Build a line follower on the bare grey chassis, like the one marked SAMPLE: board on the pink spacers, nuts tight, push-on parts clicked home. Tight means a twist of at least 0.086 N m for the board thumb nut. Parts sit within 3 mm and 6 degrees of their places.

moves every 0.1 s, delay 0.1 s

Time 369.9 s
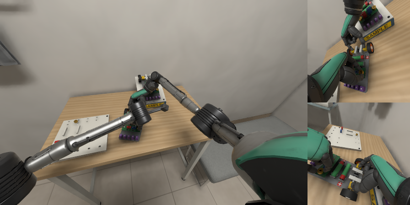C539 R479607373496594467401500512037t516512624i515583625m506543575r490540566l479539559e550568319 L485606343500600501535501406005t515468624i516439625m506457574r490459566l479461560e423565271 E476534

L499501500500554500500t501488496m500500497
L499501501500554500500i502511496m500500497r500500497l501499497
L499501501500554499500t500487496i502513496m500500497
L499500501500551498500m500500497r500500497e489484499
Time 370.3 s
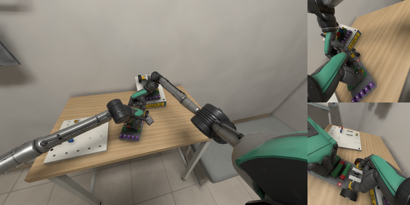C539 R479607373496594467401500512037t516511624i515583625m506543575r490540566l479539559e550568319 L485607342499600500460500408003t516466624i515439625m506456570r490460562l479460556e410561266 E476534

L499500501500548498500m500500497r500500497l500500498
L500500502500542499500t501492498i502510497m500500498r500500498
L500501501500527499500t500498499i500503499m500500501r500500501l500500501
Ri499500501 L500501501500511499500t500501500i500499500
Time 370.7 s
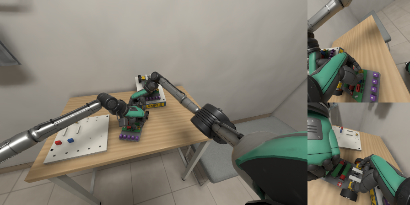C539 R479607373496594467401500512037t516511624i515583625m506543575r490540566l479539559e550568319 L485607342500600501413500451003t515466624i516439625m506456567r490460559l479460553e409557267 E476534

Lt500501500
Rt497503501 Lt500502500i500498500
hold
Lt500502500i500498500
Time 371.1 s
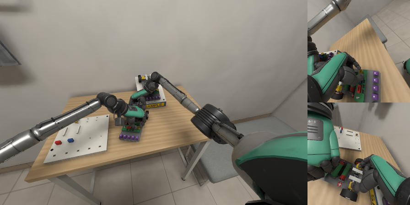C539 R479607373495594467401499512037t516511624i515582626m506543575r490540566l479539559e550568319 L485607342501600501411501455006t515467624i515437625m506456569r490460561l479460555e410557268 E476534

Ri500500499 Li500499500
Rt497502500 L500501501500493500500
L500501501499475500500i500501500e493505493
L499501501499460500500t501501500e494513490
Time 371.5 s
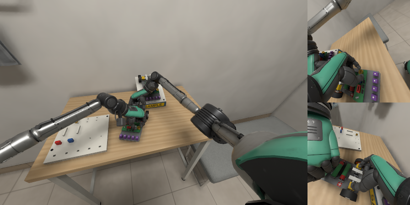C539 R479607373496594467401500512037t516511625i515582625m506543575r490540566l479539559e550568319 L485607342501600501412501452008t515469624i516435625m506456569r490460561l479460555e410557267 E476534

L500501501500453500500t501502500
Rt497502499 L500499502500450500500i499500500m500500502r500500502l500500501
L500499502500448500500t500501500
L501500501500446500500t500499501i500502500m500500505r500500505l500501504
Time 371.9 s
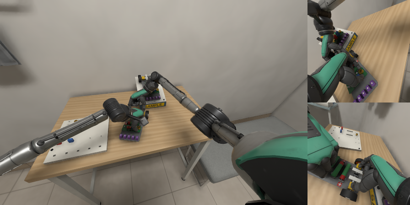C539 R479607373496594467401500512037t516511625i515582625m506543575r490540566l479539559e550568320 L484607342501600500467500406009t515470624i515436625m506456570r490460562l479460556e409562265 E476534

L501499501500445501500t500497501i501504500l500501504
Ri501500500 L501499501500447501500t500496500
L501500501500465501500t500498499i500503499l500500501
L500501501500489502500t501494497i501508497m500500498r500500498l500500498
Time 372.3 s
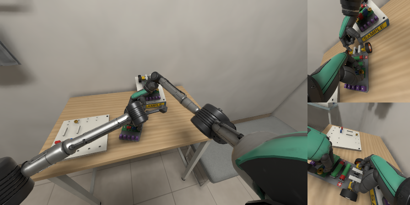C539 R479607373495594467401499512037t516511624i515582625m506543575r490540566l479539559e550568319 L485607342502600501540500408006t515468624i516438626m506456574r490460566l479461560e422567269 E476534

L499500501500517501500t501489496i502513495m500500497r500500497l501500497e486494498
L499500501500538500500m500500497
L499500500500548500500t501489497m500500497r500500497l501499497
L499500500500551500500m500500497r500500497
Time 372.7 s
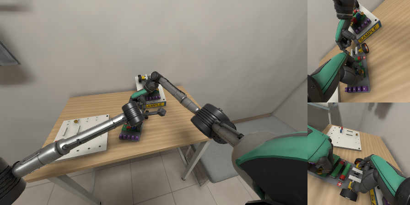C539 R479607373496594467401500512037t516511624i515582625m506543575r490540566l479539559e550568319 L485607343501600501519500402004t516467623i516440625m506456571r491460563l479461557e419566268 E476534

Ri500500501 L499500501500552500500t500489497m500500497l500500498e475487490
Rt496503501 L499501501500552499500t500490497m500500497r499500497l500500498
Ri499500501 L499500501500550498500
Ri499501500 L499500501500548498500t500492498i501510497m500500498r500500498l500500498
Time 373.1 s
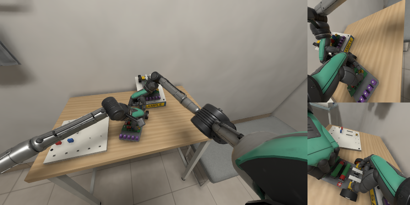C539 R479607373495594467401499512037t516511624i515582626m506543575r490540566l479539559e550568319 L485607342500600500440500420003t515466623i516439625m507456567r490460560l479460554e409561265 E476534

L499500502500534499500t501497499i501504499m500500499r501500500l501500500
Rt497502500 Lt501500500i500499500m500500501r501500502l500500501
L499501501500488499500t500501500r500500502e498507495
L499501500500466499500t500501500i500499500l500500501e495512490
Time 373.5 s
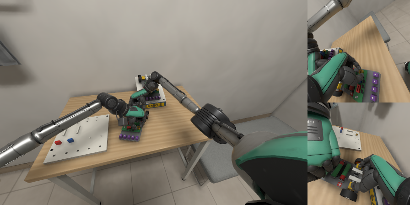C539 R479607373496594467401500512037t516512625i515582626m506543575r490540566l479539559e550568319 L484607343500600500416500446005t516467624i516438625m507456567r491460560l479460554e411560267 E476534

L500500500500453500500
Ri500500499 L501500501500449500500t500501500
L501500502500448500500
L500500502499448501500t499502501i499499500m500501507r500500504l500501504e522505512
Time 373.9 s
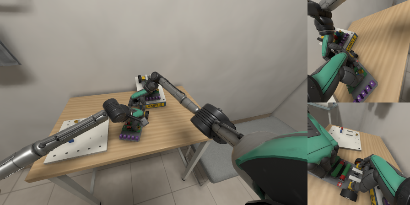C539 R479607373496594467401500512037t516511625i515582625m506543575r490540566l479539559e550568320 L484607342501600500467501406007t516468624i516436625m507456568r491460561l479460554e410564264 E476534

Rt497502499 L500500501500448501500i499500500r499500505l500501505
L500500502500449501500t500495499i500505499m500500504r499500503l500500503e537504517
L501500501500463501500t499500500i500499500r500500501l500500501
Rt497502500i500500501 Li500503500m499499501r500500501l500500501
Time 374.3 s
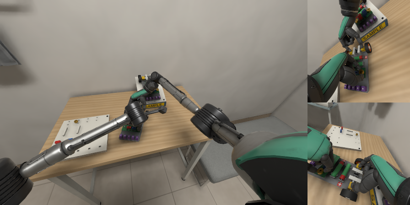C539 R479607373496594467401500512037t516511624i515582625m506543575r490540566l479539559e550568319 L484607343502600501538500408006t515469624i516438625m507457574r490460565l479461559e421567269 E476534

L500501501499512501500t501496499i500503499m499500500
L499501501499535501500t501490497i501509497m500500497r500499498l500499498
L499501500500548500500t502486496i502512496r500500497l501500497e464491487
L499501500500551499500m500500497r500500497l501499497
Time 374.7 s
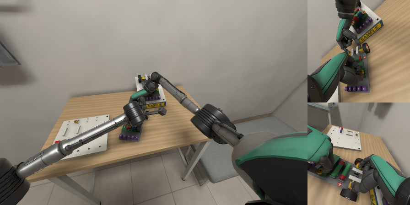C539 R479607373495594467401499512037t516511624i515582626m506543575r490540566l479539559e550568319 L485607343500600500514500401004t516467624i516439624m506456572r490460564l478461558e420567269 E476534

L499501501500552499500t500488497m500500497r500500497l501499498
L499501501500552499500t499489497m500500497r500500497l501499498
Ri501500500 L499501501500551499500m500500497l500500498
L499502501500549499500t499490497r500500498l500500498
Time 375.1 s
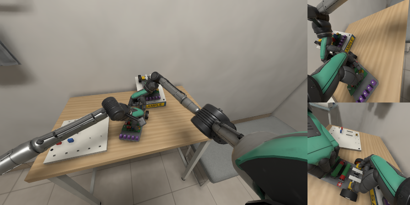C539 R479607373495594467401499512037t516511624i515582626m506543575r490540566l479539559e551568319 L485607342500600500443500418003t516465624i516439625m506456568r490460561l479460555e409562265 E476534

Rt497503501 L500502502501537499500t500495499i501505499r500500499l500500499
L500501501500519499500t500501500i500501500m500500501r500500501l500500501
Ri500501500 L500501501500506499500t500501500i500499500
Lt500501500i500498500
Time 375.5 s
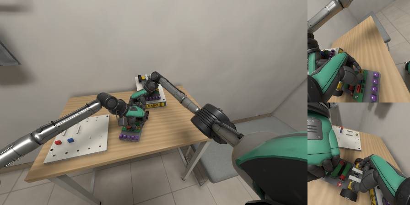C539 R479607373496594467401500512037t516511625i516582626m506543575r490540566l479539559e550568319 L485607342500600500414500449005t517467624i515438625m506456568r490460560l479460554e411560266 E476534

Ri499501500 Lt500501500m500500501
hold
hold
L500501501499488500500i500501500
L500501501499470500500
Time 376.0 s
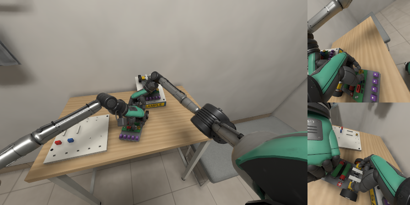C539 R479607373496594467401500512037t516511625i515583626m506543575r490540566l479539559e550568319 L485607342501600500415501447007t517468624i516437625m507456569r490460561l479460555e411561266 E476534

L500501500500457500500
Rt497502499i500500499 L500500500500452500500
L500500501500450500500
L501500502500449501500i500502499e521507510
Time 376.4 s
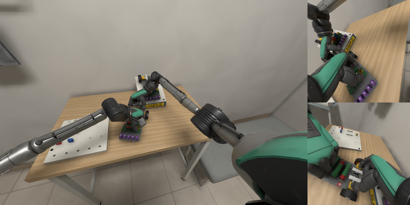C539 R479607373496594467401500512037t516511624i515583625m506543575r490540566l479539559e550568320 L484607342501600500461500408007t517468624i516436625m507456569r490460561l479460555e409562264 E476534

Ri500499500 L501500501500448501500t499500500i499500500m500500505r500500505l500501505
L500500501500448501500t499495499i500504499m500500504r500500504l500501504
L500500500499460501500t499489497i501509497m500500501r500499500l500500501
Ri500499501 L501500501499480501500t500487496i502513496m500500497r500500497l501499497
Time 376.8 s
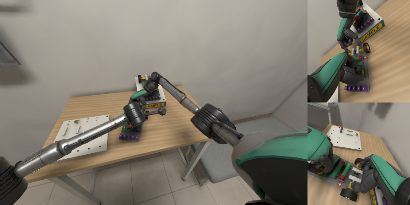C539 R479607373496594467401500512037t516511624i515583625m506543575r490540566l479539559e550568319 L484607343501600501525501403006t516468624i515437625m507456572r490460565l478461559e420566269 E476534

Rt496502501 L500501501500507501500r500500497e495496500
L499501501500533501500t503489497m500500497r500500497l501499498
L499502501499550500500t503490497i502509497m500500497r500500497l500500498
L499502501499555500500t502496499i501504499m500500497l500500498e466489486
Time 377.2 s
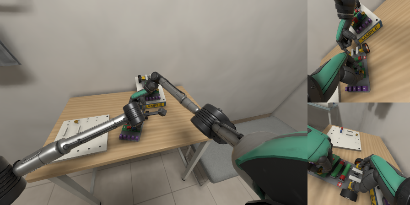C539 R479607373495594467401499512037t516511625i515582626m506543575r490540566l479539559e550568320 L485607343500600501512501401002t515465624i516440624m507456569r490460561l479460555e419565269 E476534

L499502500500554499500t500496499i500503500m500500497r500499498l500500498
Rt497503500 L500502501500551499500i500504499m500500499r499499500e482485495
L500501501500544499500t500497499i500504499r500499500l500500501
L499501502500526499500t501499500i501502499m500500501r500501501l500500501
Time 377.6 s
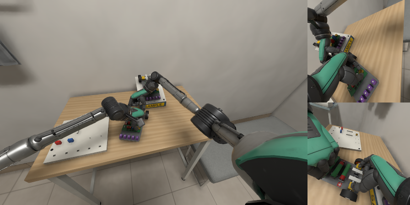C539 R479607373496594467401500512037t516511625i515582626m506543575r490540566l479539559e550568320 L485607342499600500441500419004t516466624i515438625m507456566r490459559l479460553e409559265 E476534

L500501501500504498500t501501500i501500500
L500501500499478499500t500501500i501499500r500501500
L500501500499460500500t500502500i500498500
Ri500500499 L501501501500450500500t500501500
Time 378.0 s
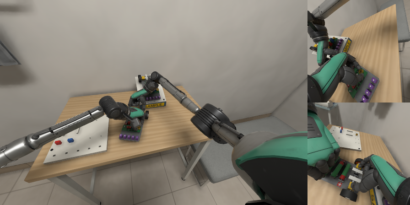C539 R479607373496594467401500512037t516511625i515582626m506543575r490540566l479539559e550568319 L484607342500600500446500416006t516467624i516437625m507456567r490460560l478460554e408559265 E476534

L501500502500445500500t499499500i499498500m499500507r500500507l501501506
L501500502500443501500t499498500i499502500r500500506l501501505
Rt497502499 L500499502500446501500t500493498i501507498m500500504r500499503l500501502
L500499501501464501500t501489497i502512497m500500497r500500497l500500497
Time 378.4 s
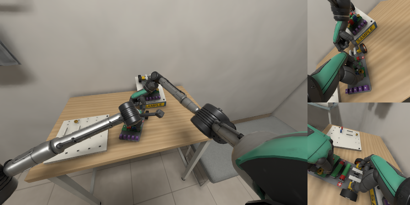C539 R479607373496594467401500512037t516511625i515582625m506543575r490540566l479539559e550568320 L485607342501600500521500402006t515467624i515436625m506456573r490460565l479461559e416563268 E476534

Ri500500501 L500500501501488501500t501488496i501512496m500500497l501500497
Rt497502500 L500500502500517501500m500500497r500500497l501499497
L499500502499541501500t502488496i501510497m500500497r500500497l501499498e470491489
Ri500501500 L499501501500552500500m500500497l500500498
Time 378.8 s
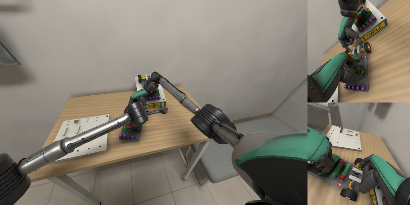C539 R479607373495594467401499512036t516511624i515582625m506543575r490540566l479539559e550568319 L485607342501600501531500405003t514465623i516439624m506456570r491460562l479461556e421565270 E476534

L499501501500555499500m500500497r499500497l500500498
L499501501500553499500m500500497l500500498e478487492
Rt497503501 L500500502500550499500t501490497e486483498
L500500502501536498500t501495499i501505499m500500499
